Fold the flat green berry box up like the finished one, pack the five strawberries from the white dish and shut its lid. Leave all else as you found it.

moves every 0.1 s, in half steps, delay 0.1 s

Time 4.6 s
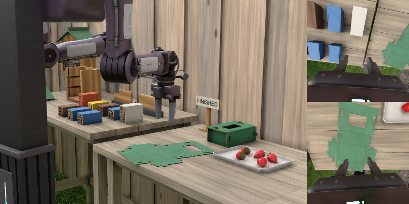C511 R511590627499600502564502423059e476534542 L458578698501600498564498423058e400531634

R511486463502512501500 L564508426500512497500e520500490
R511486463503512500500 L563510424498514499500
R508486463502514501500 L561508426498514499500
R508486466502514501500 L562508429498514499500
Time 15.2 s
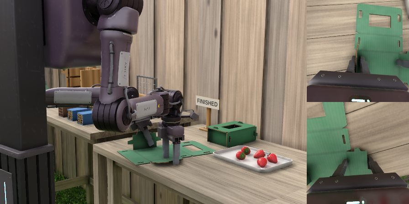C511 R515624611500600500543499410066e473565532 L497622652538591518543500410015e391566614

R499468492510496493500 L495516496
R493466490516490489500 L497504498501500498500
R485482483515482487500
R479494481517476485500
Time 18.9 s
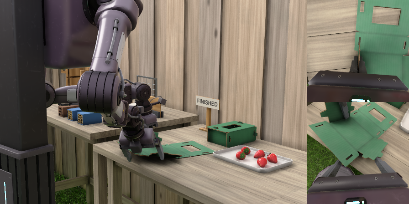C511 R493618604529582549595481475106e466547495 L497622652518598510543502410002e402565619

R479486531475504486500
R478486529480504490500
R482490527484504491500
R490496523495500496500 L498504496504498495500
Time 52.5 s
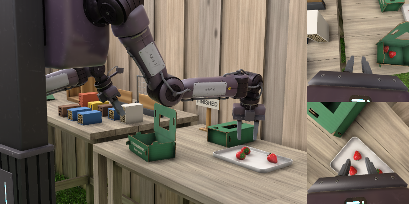C511 R586609630501599517599501490045e509553571 L469595670545587521543500410022e386561591

hold
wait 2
R494518501
R494540501501502498497
R496546499500504497500
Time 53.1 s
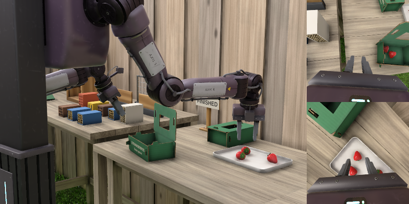C511 R585614630502598517599500489045e509554571 L469595670545587521543500410022e386561591

R497542500
R497534500500502500496
R497522500
hold
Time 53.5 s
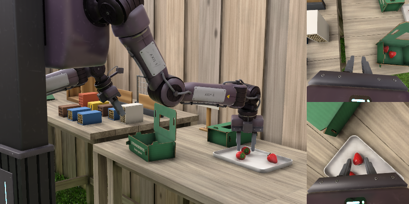C511 R585621630502599517599500487040e510553570 L469595670545587521543500410022e386561591

hold
R498498499501500498497
R497498498500500500496
R496498499500500500500
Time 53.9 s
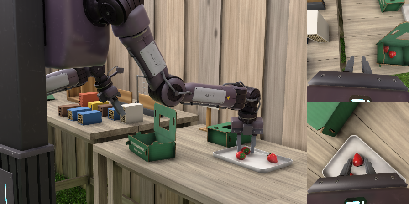C511 R585622630503598517599499487036e510554570 L469595670545587521543500410022e386561591

R497498500500500500497
hold
hold
hold
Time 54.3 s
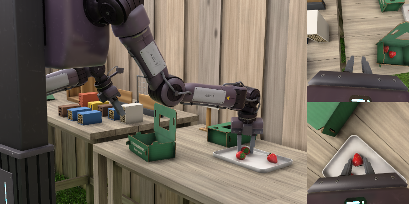C511 R585622630502598517599500487034e510553570 L469595670545587521543500410022e386561591

hold
R498470499
R497444498
R483434489501504498500
R463436477501508498497
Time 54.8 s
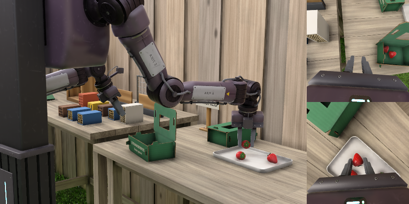C511 R584612629503598518599499486034e506555569 L469595670545587521543500410022e386561591

R442454458502514501496
R421476445502520501509
R412488438503522500500
R412490438503522500500
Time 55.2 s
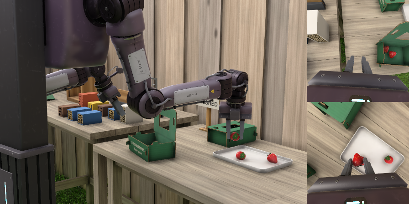C511 R568605618506598519596499473033e488563561 L469595670545587521543500410022e386561591

R412490438503522500497
R410490439503522500500
R408492443503522500500
R406492449503524500500
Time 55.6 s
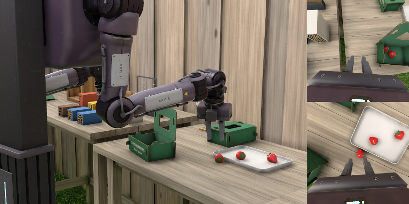C511 R549603605511597520590499457033e467565548 L468595670545587521543500410022e386561591

R422494463500520500496
R461498483500508500500
hold
hold
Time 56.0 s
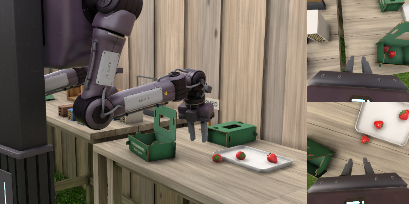C511 R539602600513597520586499449029e459563538 L468595670545587521543500410022e386561591

hold
R498498499500500500497
R497498498
R498498499500500500497
